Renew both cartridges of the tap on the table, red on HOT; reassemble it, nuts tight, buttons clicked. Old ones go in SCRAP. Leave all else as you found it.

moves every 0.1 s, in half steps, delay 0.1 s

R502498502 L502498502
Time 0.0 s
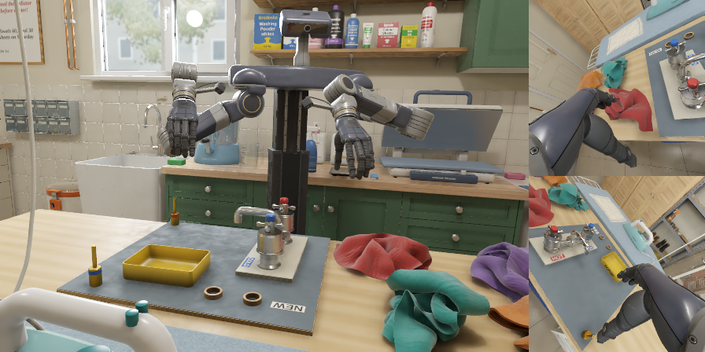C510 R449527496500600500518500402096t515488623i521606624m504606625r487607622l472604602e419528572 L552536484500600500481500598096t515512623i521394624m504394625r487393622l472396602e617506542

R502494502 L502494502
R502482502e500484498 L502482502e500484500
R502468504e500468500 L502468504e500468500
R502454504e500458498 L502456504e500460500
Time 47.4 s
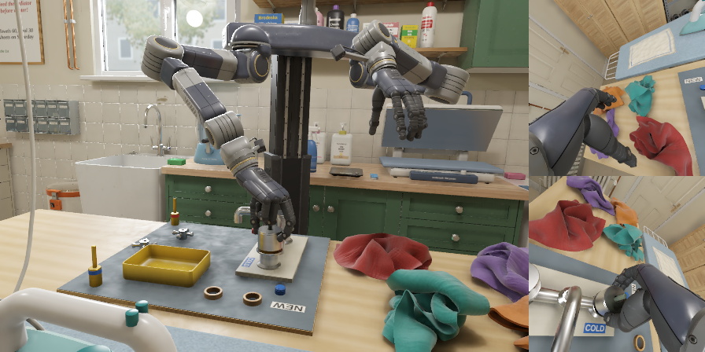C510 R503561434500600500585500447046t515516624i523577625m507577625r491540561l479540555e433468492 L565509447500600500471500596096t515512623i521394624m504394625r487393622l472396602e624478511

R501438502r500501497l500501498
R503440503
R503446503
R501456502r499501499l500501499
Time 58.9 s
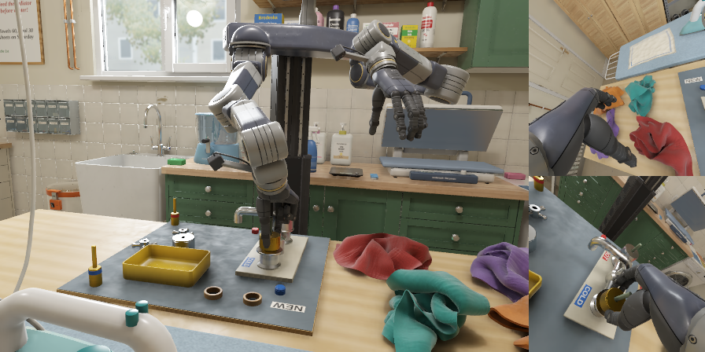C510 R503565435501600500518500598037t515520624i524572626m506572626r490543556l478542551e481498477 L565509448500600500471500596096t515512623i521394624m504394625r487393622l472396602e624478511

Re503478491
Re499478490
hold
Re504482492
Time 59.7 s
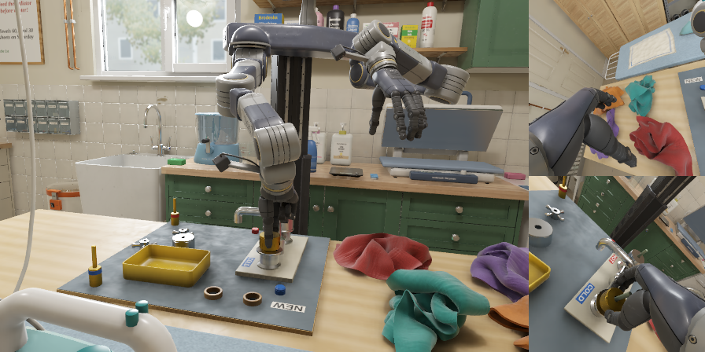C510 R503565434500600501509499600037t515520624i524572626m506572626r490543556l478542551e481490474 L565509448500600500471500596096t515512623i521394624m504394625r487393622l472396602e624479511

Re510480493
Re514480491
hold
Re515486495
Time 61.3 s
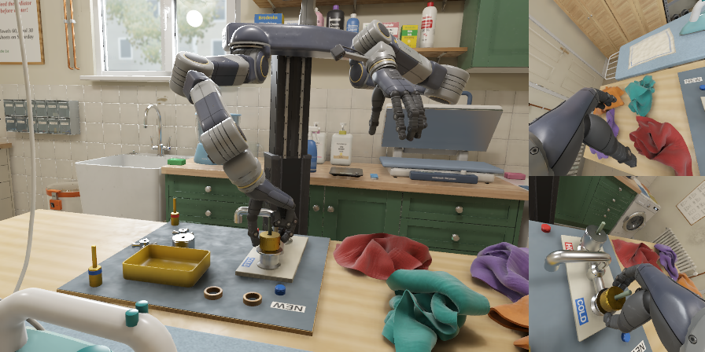C510 R503565434500600500590500544049t515515624i524580625m506579625r490541562l478540557e451479480 L565509447500600500471500596096t515512623i521394624m504394625r487393622l472396602e624479511

R504498505499610498500r500500502
R504498505500606500500
R504500505500600500500r500499501l501500501
R504498505499572498500r500499501
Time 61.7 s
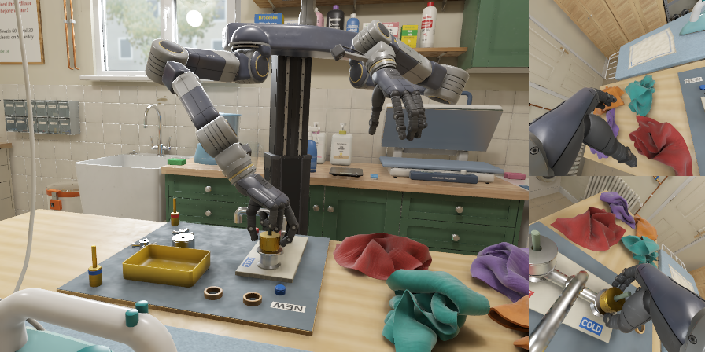C510 R503565434500600501593501464049t515515624i524579626m506579625r490541565l478540558e437469488 L565508448500600500471500596096t515512623i521394624m504394625r487393622l472396602e624479511

R503496503497536499500
R501498502498518501500
R501500502500514500500
R501498502500514500500
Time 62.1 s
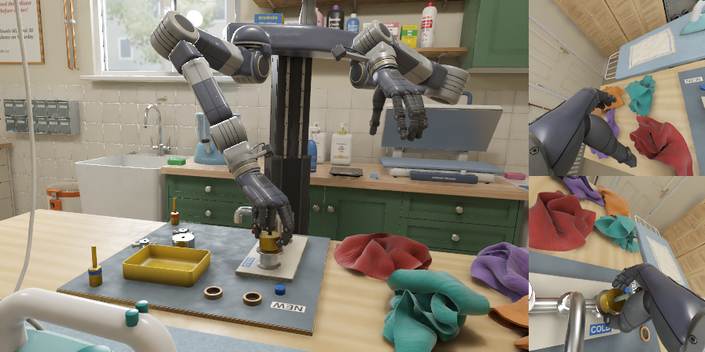C510 R503565435500600500575500433049t515515624i524579626m506579625r490540566l479540559e443456484 L566509447500600500471500596096t515512623i521394624m504394625r487393622l472396602e624479511

R501498504500512500500
R503498503500512500500
R503498501500514500500e522492489
R504496499497514499500
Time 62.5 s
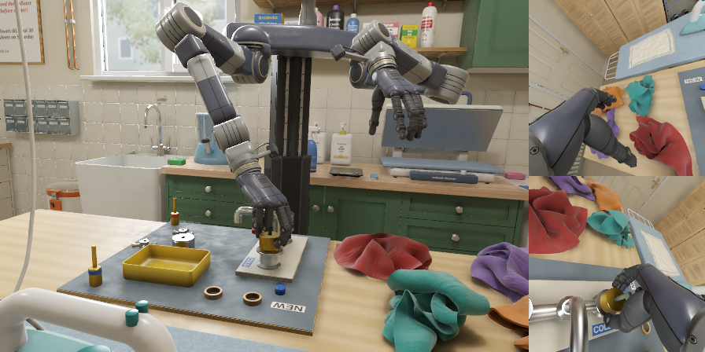C510 R503565435501600500567500426049t515515624i524579626m506579625r490540566l479540559e448452482 L565509448500600500471500596096t515512623i521394624m504394625r487393622l472396602e624478511

R500498500498514501500e498502501
R497500505501514502500
R497500505503516501500e501506497
R501498504500514500500
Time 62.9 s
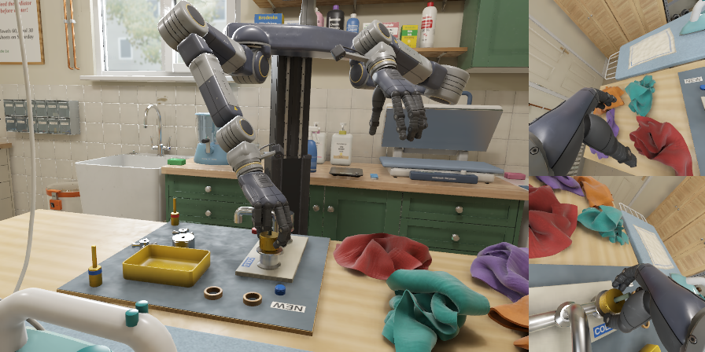C510 R503565434501600500559500419049t515515624i524579626m506579625r490540566l479540559e449451482 L565509448500600500471500596096t515512623i521394624m504394625r487393622l472396602e624479511

R501498504500514500500
R501500504500514500500
R503498501500522500500
R503498501498554501500e501526496
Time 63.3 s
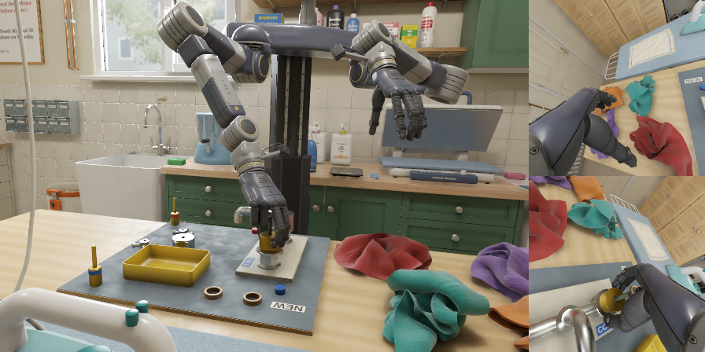C510 R503565434501600500550500413049t515515624i524579626m506579625r490540566l479540559e448452482 L565509448500600500471500596096t515512623i521394624m504394625r487393622l472396602e624478511

R503498501500588500500t500504500i500496500m500496500e503548491
R499500504502604499500t500507500i500493500m500492500e501578491
R501498504500600500500t500506500i499497500m500498500e508596491 Le496506499
R502500506501562502500t501511498i499497499m500498499r500500497l500500498
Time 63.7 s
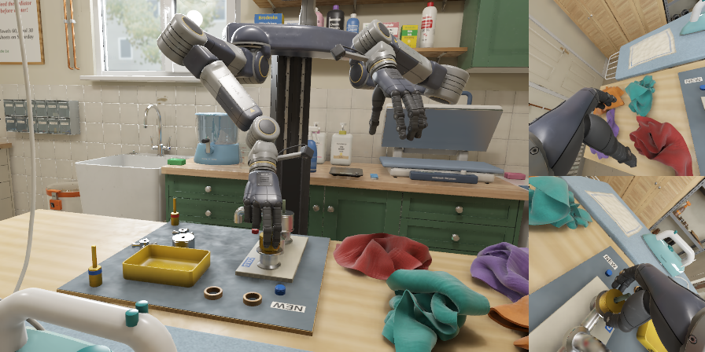C510 R503565434501600500495500400043t515517624i524575626m506575625r490540566l479540559e448462481 L565508448500600500471500596096t515512623i521394624m504394625r487393622l472396602e624479511

R501498502t501515497i499495499m500496498
Ri499493498r500500497l501500497
R498498501500492500500t502516497i499490498m500492498r500500497
R500498500498458501500m500492499r500500497l501501498e478478511
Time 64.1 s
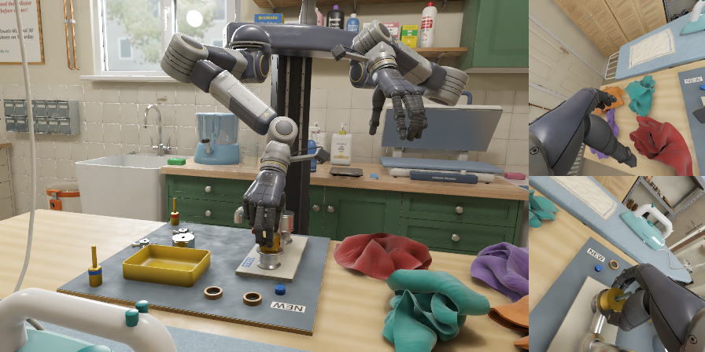C510 R504565435500600500468500405038t514521624i523574625m506574624r490540563l479540557e450469480 L566509448500600500471500596096t515512623i521394624m504394625r487393622l472396602e623479511

R500498500498420501500m500493499r500500497l500500498e470454518 Le502494499
R501498502500404500500i500492499r500500497l500500498
R501498502500400500500t500517497m500495499l500500498e489442512
R501498502499400498500
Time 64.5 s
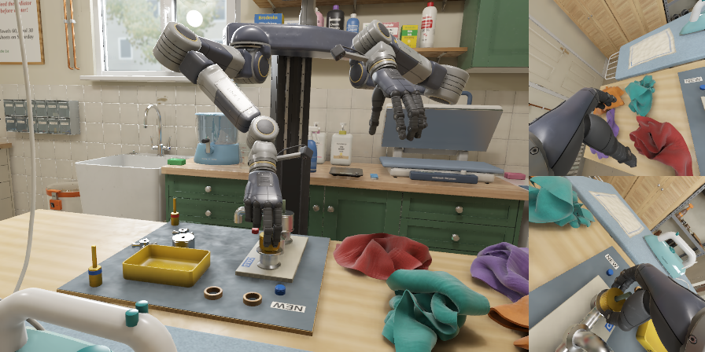C510 R503565435500600500517500401037t516521624i524573625m506572625r490540559l479540554e444462483 L565508448500600500471500596096t515512623i521394624m504394625r487393622l472396602e624479511

R503498501499402498500r500501498l500501498
R504498499497412499500e529478486
R503498501499422498500
R501498502500424500500i499494499r499501499l500501499e506524492
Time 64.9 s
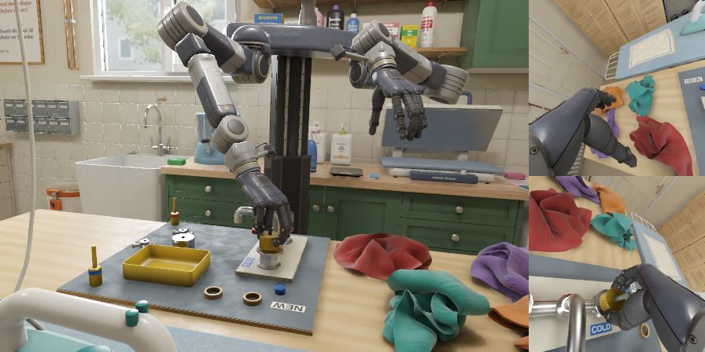C510 R503565434500600499577499436037t516520625i524572625m506572625r491541557l479541552e448452482 L565509448500600500471500596096t515512623i521394624m504394625r487393622l472396602e624479511

R503498501500414500500e498550492
R504498501500404500500e496578493
R504498501500402500500t499517496r500502499e509590489 Le500500500
R503498501500402500500e539586479
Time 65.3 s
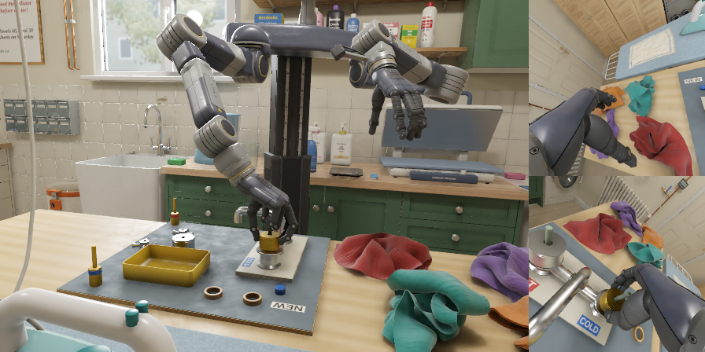C510 R503565434500600500600500495037t516520625i524572625m506572625r490541556l478542551e448461481 L565508448500600500471500596096t515512623i521394624m504394625r487393622l472396602e624478511

R501500502500400500500
R503500503500400500500e595552468
R503498503498400501500t498515497i498491498m500493498
R503500503500400500500
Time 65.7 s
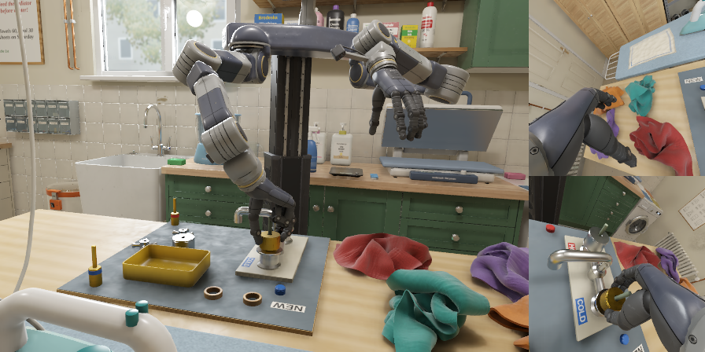C510 R503565434501600500577500564037t516522624i524573626m506573625r490543556l478542551e461475475 L566509447500600500471500596096t515512623i521394624m504394625r487393622l472396602e624478511

R503500503501400502500
R504498505501414502500
R504498505500450500500e549522501
hold
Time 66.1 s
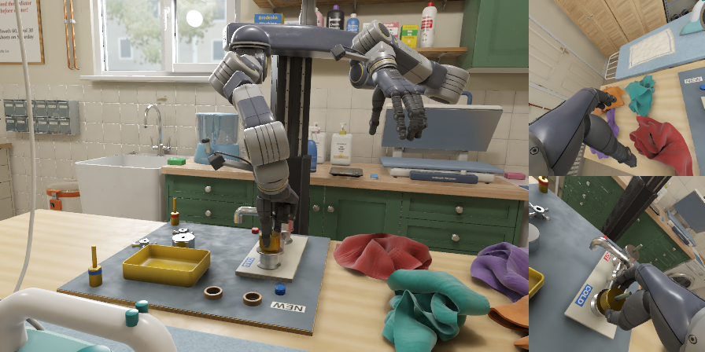C510 R503565434500600500517500599037t515522624i524573625m506573625r490543556l478542551e482481472 L566509448500600500471500596096t515512623i521394624m504394625r487393622l472396602e624478511

Rt499513497i499492499m501494498e505514503
Rt500505499i500497499m500497499
R502498506500504500500t500499500i500501500m500501500
R501498504498508501500t500498500i500502500m500502500
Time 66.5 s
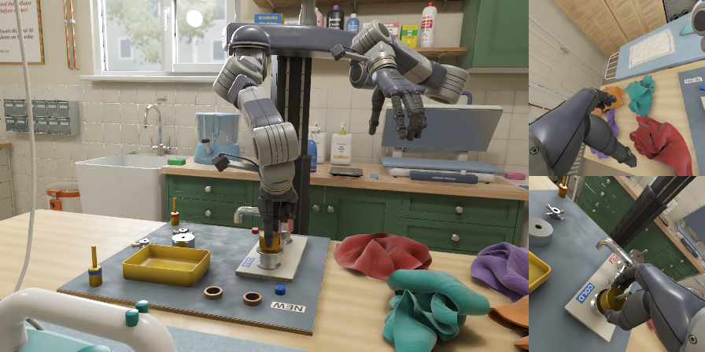C510 R503565434501600500510500600037t515521624i524573625m506574625r490543556l478542551e483483472 L565508448500600500471500596096t515512623i521394624m504394625r487393622l472396602e624478511

R501498504498514501500t500497500i500503500m500503500
R502498506500546500500t500496500i500504500m500504500
R499500504500584500500t500496500i499504500r500498504l500499503
R497498503500604500500i500502500r500499503
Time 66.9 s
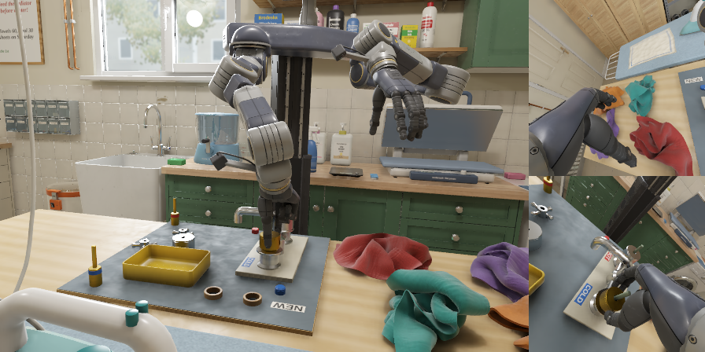C510 R504565434500600500527500596044t515518624i524577625m506577625r490543556l478542551e477482472 L566509448500600500471500596096t515512623i521394624m504394625r487393622l472396602e624478511

R497496505500610500500r500498506l501498506
R499496504499610498500r500500504l500499503
R501496504499610498500r500499503l500500503
R503496503499610498500r500500502l500500502
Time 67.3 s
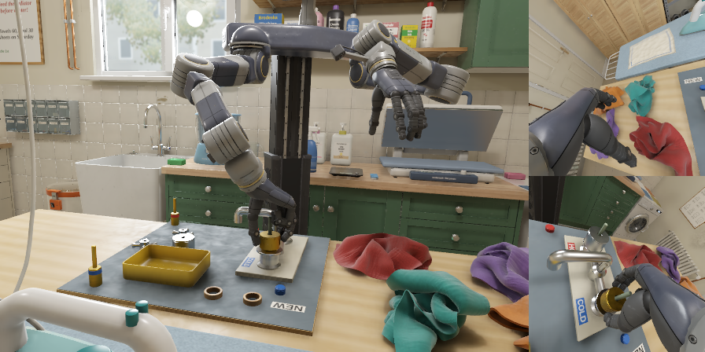C510 R503565434500600500588500547049t515515624i524579625m506579625r490541562l478540556e451480480 L565509448500600500471500596096t515512623i521394624m504394625r487393622l472396602e624478511

R503498503499610498500r500500502
R501498504500604500500r500500502
R503498503500596500500r500500502l501500501
R503498503499578498500m501500500
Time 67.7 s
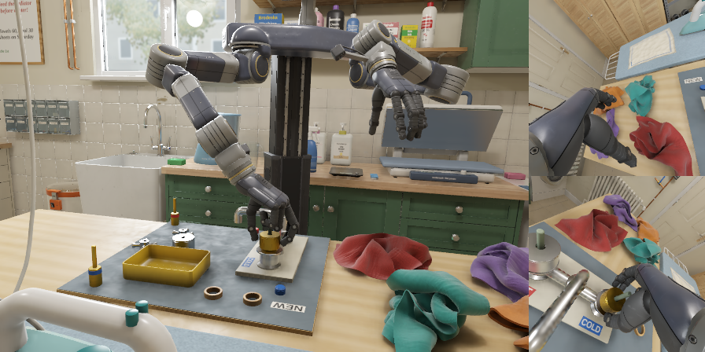C510 R503565434500600500595501468049t515515624i524579625m506579625r490541564l478540558e436471489 L565508448500600500471500596096t515512623i521394624m504394625r487393622l472396602e624478511

R503498503499546498500r500500501
R501498502498522501500l500499501
R500498500498516501500
R501498502500514500500
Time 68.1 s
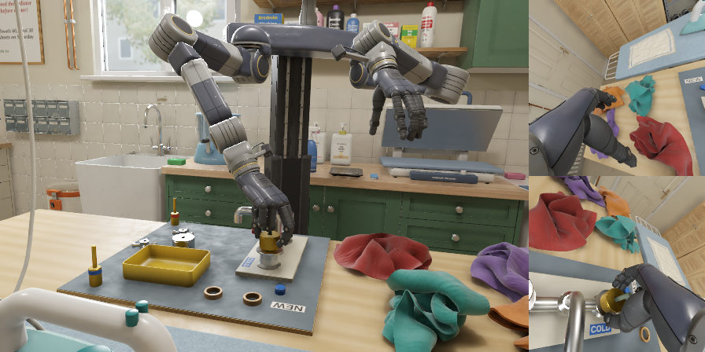C510 R503565435500600500575500434049t515515624i524579625m507579625r490541565l479540559e442457485 L566509447500600500471500596096t515512623i521394624m504394625r487393622l472396602e624478511

R501498504500512500500
R503498503500512500500
R503498501500514500500
R502496499497514499500e515494493
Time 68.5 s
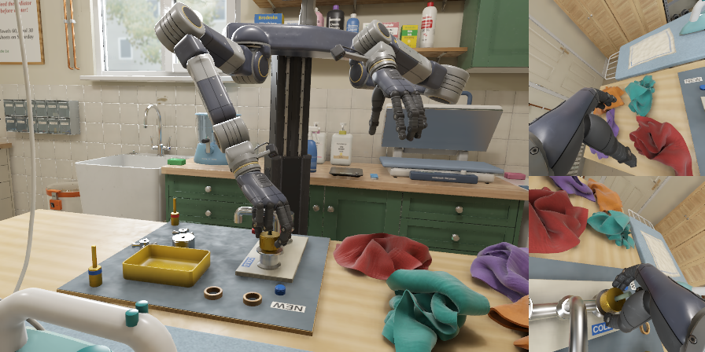C510 R503565435501600500568500427049t515515624i524579625m507579625r490541566l479539560e448452482 L565509448500600500471500596096t515512623i521394624m504394625r487393622l472396602e624478511

R502496499497514499500e496504501
R499498504501514502500e492508502
R497500505503516501500
R500500506503516501500
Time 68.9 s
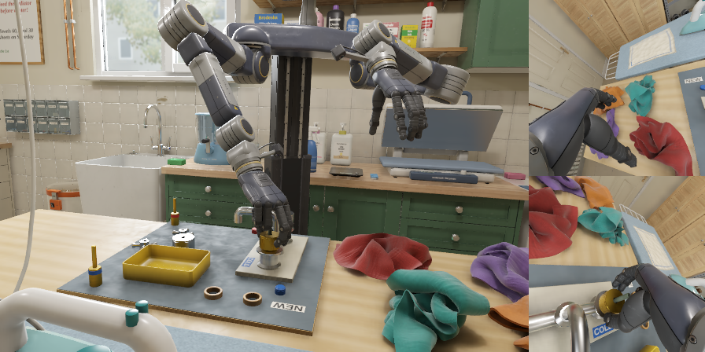C510 R503564434501600499560499420049t515515624i524579625m507579625r490541566l479539560e448451482 L565509447500600500471500596096t515512623i521394624m504394625r487393622l472396602e624478511

R501500504500514500500
R503500501498512501500
R501498502500516500500
R503498501500544500500e501518496
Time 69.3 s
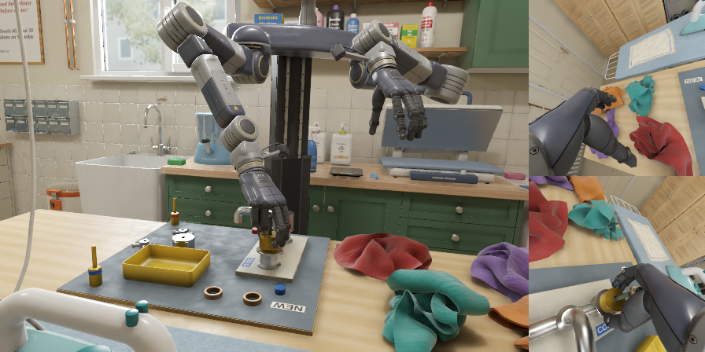C510 R503565434501600500551500414049t515515624i524579625m507579625r490541566l479539560e448452482 L565509448500600500471500596096t515512623i521394624m504394625r487393622l472396602e624478511

R503498501500580500500t500502500i500498500m500498500e491550497
R499500504500602500500t500510500i500490500m500490500
R499500504501606502500t501504500i499498500m500499500e521578481
R502498506501576502500t501508499i499498499m499498499r500500498l500501498
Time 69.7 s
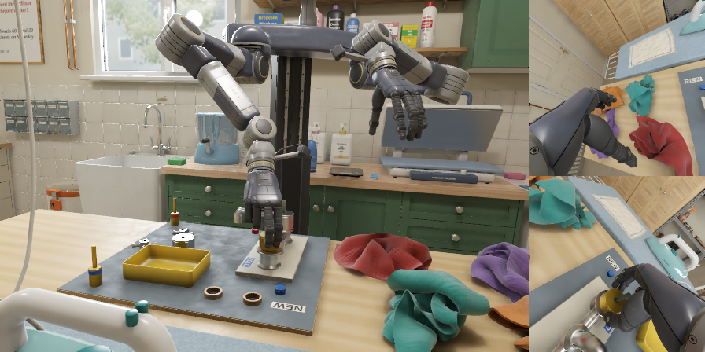C510 R503565434501600500500500400043t515517624i524576625m507576625r490541566l479539560e448461481 L565509448500600500471500596096t515512623i521394624m504394625r487393622l472396602e624479511

R503498503t502514497i499497499m499497498r500500497l501500497
Rt501514497i499493499m500494498l501501497
Rt501515497i499491499m500492499r500500497l501501497
Rt501515497r500500497
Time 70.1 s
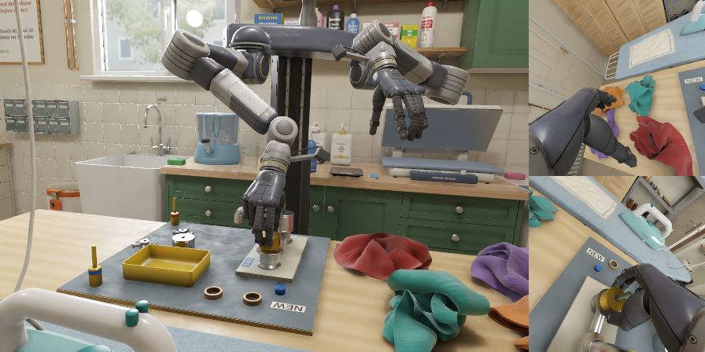C510 R503565435500600500467501405038t515521624i523574625m506574624r490541563l479539557e450468479 L566509447500600500471500596096t515512623i521394624m504394625r487393622l472396602e624479511

R500498500500498500500t501516497l500500498
Rm500493498r500500497l500500498
Rl500500498
R501498502500498500500
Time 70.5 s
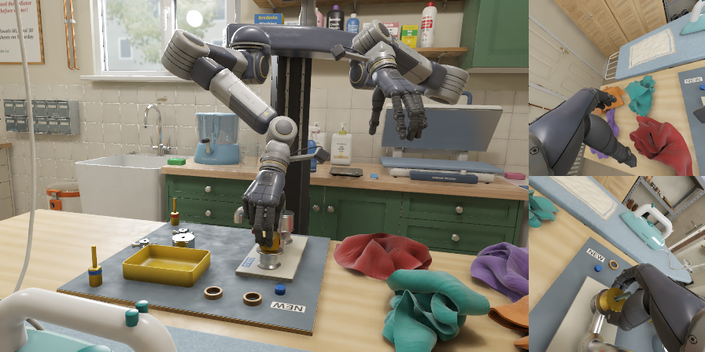C510 R503565435500600500468501405037t515521624i523573625m506573625r490541560l479540554e450468479 L565508448500600500471500596096t515512623i521394624m504394625r487393622l472396602e624479511

R501498502500470500500r500501498l500501498e473506515 Le500498500
R503498501498430501500
R501498502497408499500e462458525
R501498502499402498500r499501499l500501499
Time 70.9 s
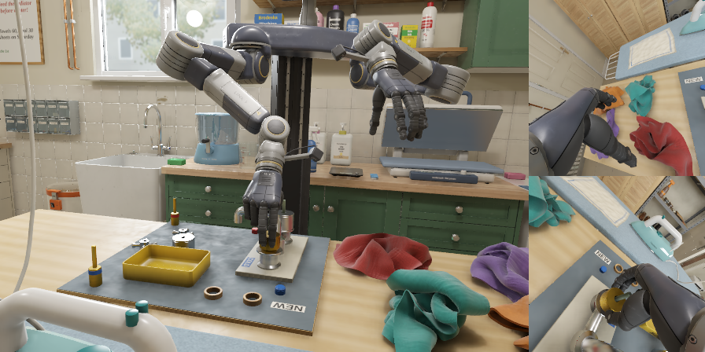C510 R503565435500600500493500400037t514520624i523573625m506573625r490541557l478541552e445467482 L566509448500600500471500596096t515512623i521394624m504394625r487393622l472396602e624478511

R503498501500400500500
R503498501500402500500
R503496501499418498500e541458483
R503496501499444498500
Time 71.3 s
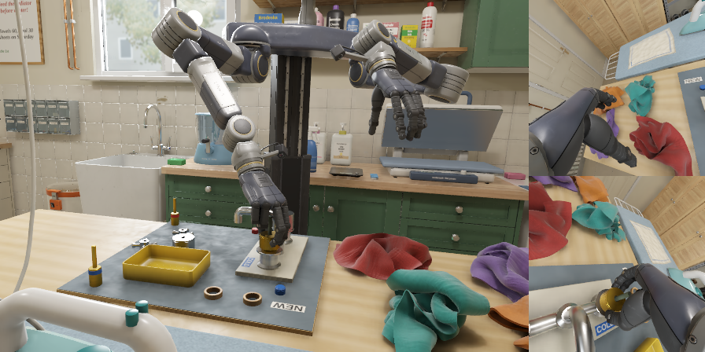C510 R503565435500600500555500416037t515521624i523573625m506573625r490542556l478542551e446453483 L565508448500600500471500596096t515512623i521394624m504394625r487393622l472396602e624478511

R503498501500458500500t499518496i500493499r500501499e512504492
R501498502500462500500
R501498504500462500500e505514494
R504498501500446500500e495534497
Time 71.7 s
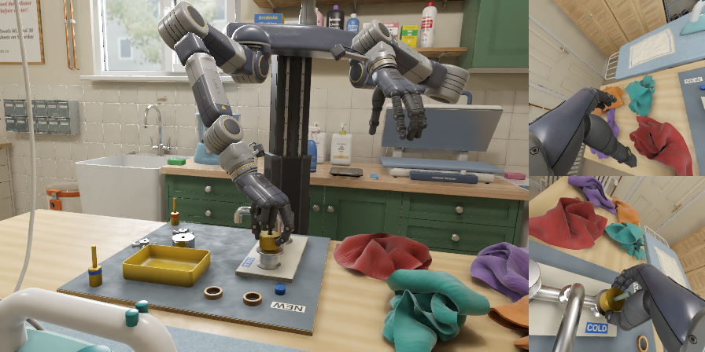C510 R503564435500600500587500450037t514521624i524573625m506573625r490543556l478542551e449452481 L565508447500600500471500596096t515512623i521394624m504394625r487393622l472396602e624478511

R504498501499422498500e492558496
R504496501500406500500e501580491
R504498501500402500500e520590485 Le500498500
R503498501500402500500e548584479
